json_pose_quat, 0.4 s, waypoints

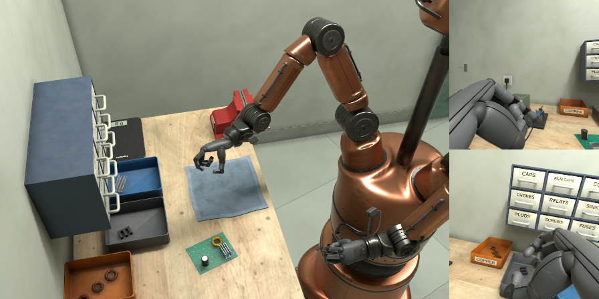R 489 -438 1139, 71 21 -67, 51 -80 30, 15, tips 14 20 90, 15 58 90, 5 37 62, -8 34 55. L 504 -67 1082, 22 -87 -43, -88 2 -47, 0, tips 18 -37 67, 15 -40 105, 5 -36 62, -8 -34 56. Camera 1208 106 2200, -57 -38 -73, -55 84 -1
{"right": {"position": [0.489, -0.438, 1.139], "rotation": [0.027, 0.860, 0.311, 0.404], "gripper": 0.015, "thumb": [0.014, 0.020, 0.090], "index": [0.015, 0.058, 0.090], "middle": [0.005, 0.037, 0.062], "ring": [-0.008, 0.034, 0.055]}, "left": {"position": [0.504, -0.067, 1.082], "rotation": [0.201, 0.498, -0.684, 0.493], "gripper": 0.000, "thumb": [0.018, -0.037, 0.067], "index": [0.015, -0.040, 0.105], "middle": [0.005, -0.036, 0.062], "ring": [-0.008, -0.034, 0.056]}}

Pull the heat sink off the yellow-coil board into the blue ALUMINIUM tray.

{"right": {"position": [0.532, -0.407, 1.052], "rotation": [0.001, 0.876, 0.429, 0.219], "gripper": 0.021, "thumb": [0.014, 0.016, 0.091], "index": [0.014, 0.063, 0.092], "ring": [-0.009, 0.034, 0.056]}, "left": {"position": [0.534, -0.169, 1.030], "rotation": [0.142, 0.371, -0.829, 0.394], "thumb": [0.017, -0.037, 0.067], "index": [0.014, -0.040, 0.105], "middle": [0.005, -0.037, 0.062]}}
